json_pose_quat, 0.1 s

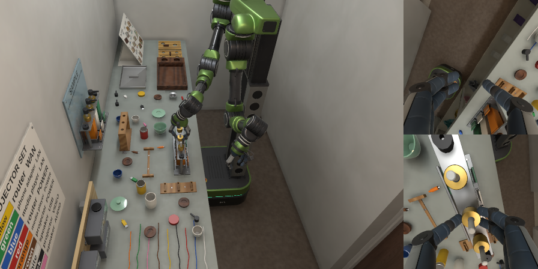R 370 398 161, -5 1 -100, -97 22 6, 25, tips 0 -23 144, 12 19 146, -12 20 146. L 118 658 217, 0 0 -100, 91 42 0, 42, tips 0 30 146, 12 -29 146, -12 -29 147. Base. Camera 454 1545 1288, -13 -71 -69, -99 11 7
{"right": {"position": [0.370, 0.398, 0.161], "rotation": [0.016, 0.624, -0.781, -0.022], "gripper": 0.025, "thumb": [0.000, -0.023, 0.144], "index": [0.012, 0.019, 0.146], "middle": [-0.012, 0.020, 0.146]}, "left": {"position": [0.118, 0.658, 0.217], "rotation": [0.002, 0.538, 0.843, 0.000], "gripper": 0.042, "thumb": [0.000, 0.030, 0.146], "index": [0.012, -0.029, 0.146], "middle": [-0.012, -0.029, 0.147]}, "base": [0.000, 0.000, 0.000]}

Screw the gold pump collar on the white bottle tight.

{"right": {"position": [0.371, 0.397, 0.162], "rotation": [0.015, 0.657, -0.753, -0.016], "gripper": 0.028, "thumb": [0.000, -0.025, 0.144], "index": [0.012, 0.021, 0.146], "middle": [-0.012, 0.022, 0.146]}, "left": {"rotation": [0.003, 0.538, 0.843, -0.001]}}
